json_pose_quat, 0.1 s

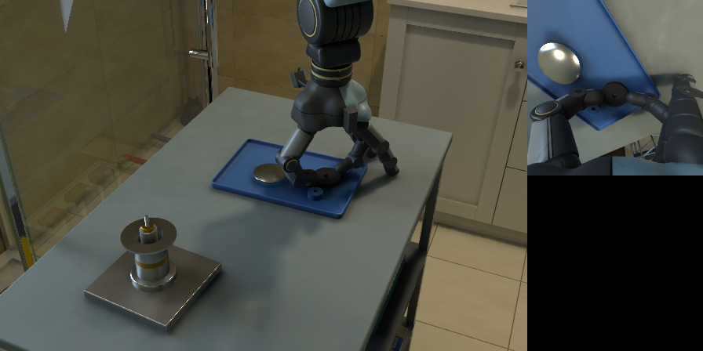R 670 -66 861, 0 -2 -100, -52 -85 2, 36, tips 0 -31 157, 30 108 170, 0 28 160, -30 107 170. Camera 289 726 1462, 44 -70 -57, -85 -53 0
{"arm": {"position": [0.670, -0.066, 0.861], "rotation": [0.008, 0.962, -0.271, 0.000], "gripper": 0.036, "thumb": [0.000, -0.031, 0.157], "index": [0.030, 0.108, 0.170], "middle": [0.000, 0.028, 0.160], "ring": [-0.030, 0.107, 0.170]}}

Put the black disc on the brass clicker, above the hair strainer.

{"arm": {"position": [0.671, -0.066, 0.871], "rotation": [0.004, 0.963, -0.271, 0.001], "gripper": 0.021, "thumb": [0.000, -0.028, 0.156], "index": [0.030, 0.111, 0.168], "middle": [0.000, 0.024, 0.158], "ring": [-0.030, 0.101, 0.173]}}
